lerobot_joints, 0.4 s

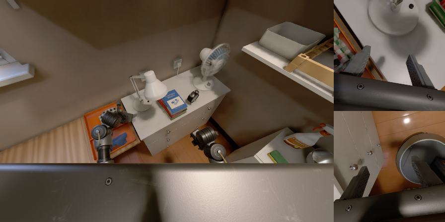R joints -13 6 -17 120 -6 -98 83, 330 -188 122, 14 -1 -99, -85 -52 -12, 79. L joints 0 -1 17 104 -43 -62 14, 523 262 154, 63 -16 -76, -25 -97 0, 67. Torso joints 943. Base. Head 0 58. Camera 118 1 844, 53 0 -85, 0 -100 0
{"right_j1.pos": -13.2, "right_j2.pos": 6.1, "right_j3.pos": -16.9, "right_j4.pos": 120.2, "right_j5.pos": -6.3, "right_j6.pos": -98.2, "right_j7.pos": 83.1, "right_grip.pos": 72, "left_j1.pos": 0.5, "left_j2.pos": -0.8, "left_j3.pos": 16.5, "left_j4.pos": 104.2, "left_j5.pos": -42.8, "left_j6.pos": -61.8, "left_j7.pos": 14.3, "left_grip.pos": 61, "t1.pos": 942.8, "forward.pos": 0.0, "left.pos": 0.0, "turn_left.pos": 0.0, "pan.pos": 0.0, "tilt.pos": 58.1}

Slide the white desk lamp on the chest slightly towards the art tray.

{"right_j1.pos": -13.2, "right_j2.pos": 6.1, "right_j3.pos": -16.9, "right_j4.pos": 120.2, "right_j5.pos": -6.3, "right_j6.pos": -98.2, "right_j7.pos": 83.0, "right_grip.pos": 72, "left_j1.pos": 6.4, "left_j2.pos": 1.9, "left_j3.pos": 15.3, "left_j4.pos": 92.4, "left_j5.pos": -41.9, "left_j6.pos": -51.7, "left_j7.pos": 9.4, "left_grip.pos": 58, "t1.pos": 942.8, "forward.pos": -0.1, "left.pos": 0.0, "turn_left.pos": 0.0, "pan.pos": 0.0, "tilt.pos": 58.1}
